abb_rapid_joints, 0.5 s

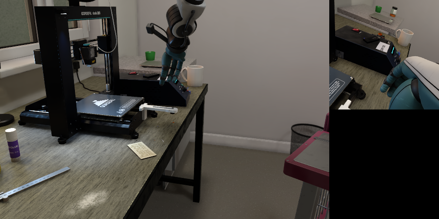R joints 67 33 -28 112 123 -13 -58, 218 -736 173, 14 -26 -96, -86 -50 1, 46, tips 15 16 124, 21 77 125, 4 77 125, -13 78 122. Camera 917 -70 399, -68 -65 -33, -69 72 0
MoveAbsJ [66.9,32.9,-28.5,111.6,122.6,-12.7,-57.8], vmax, fine, tool0;
g_MoveTo 45.7;
Set_thumb [14.6,16.3,124.5];
Set_index [21.0,77.0,125.2];
Set_middle [4.2,77.0,125.0];
Set_ring [-13.0,77.8,121.5];

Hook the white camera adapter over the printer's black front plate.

Stop;
